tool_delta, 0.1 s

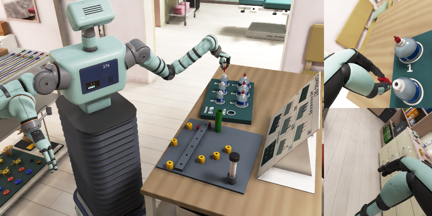R -404 693 792, 0 100 0, 59 0 -81, 81, tips 13 -10 103, 18 89 104, 3 90 105. L 342 790 1682, 4 100 3, -91 5 -41, 4, tips 14 -27 104, 14 -49 105, 5 -38 53. Base. Camera 925, -2 53 85, 100 3 0

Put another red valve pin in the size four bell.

R500500500 L503499509499499500496t501490497i501509497m500500500 B500500500
